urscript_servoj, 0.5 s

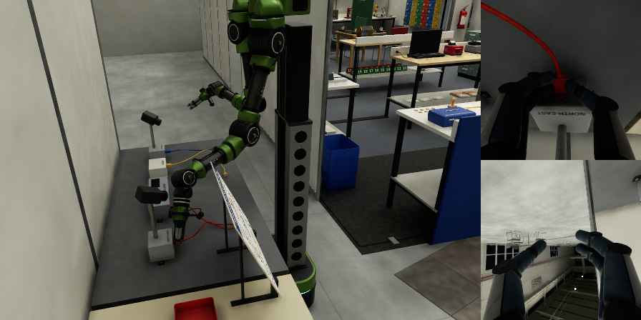R joints 63 -18 119 -8 -37 -106, 346 -592 232, 76 -32 -57, 38 93 -1, 45, tips 0 -32 146, 12 31 147, -12 30 147. L joints 35 18 66 -25 -53 -121, 524 554 50, 16 -7 -98, 16 99 -5, 15, tips 0 15 144, 12 -19 145, -12 -16 147. Torso joints 816. Base. Camera 509 1711 899, -18 -89 -42, -98 21 -3
servoj([1.0973, -0.3073, 2.0743, -0.1330, -0.6489, -1.8498]) # right
rq_move(164) # right
set_thumb([0.000, -0.032, 0.146]) # right
set_index([0.012, 0.031, 0.147]) # right
set_middle([-0.012, 0.030, 0.147]) # right
servoj([0.6135, 0.3054, 1.1492, -0.4444, -0.9217, -2.1076]) # left
rq_move(225) # left
set_thumb([0.000, 0.015, 0.144]) # left
set_index([0.012, -0.019, 0.145]) # left
set_middle([-0.012, -0.016, 0.147]) # left
set_torso([0.816])
set_base([0.000, 0.000, 0.0000])

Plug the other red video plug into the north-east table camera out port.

set_thumb([0.000, -0.031, 0.146]) # right
set_index([0.012, 0.030, 0.147]) # right
set_middle([-0.012, 0.031, 0.147]) # right
servoj([0.6128, 0.3029, 1.1503, -0.4442, -0.9219, -2.1071]) # left
rq_move(208) # left
set_thumb([0.000, 0.019, 0.145]) # left
set_index([0.012, -0.022, 0.145]) # left
set_middle([-0.012, -0.020, 0.147]) # left
set_base([0.000, 0.000, 0.0004])
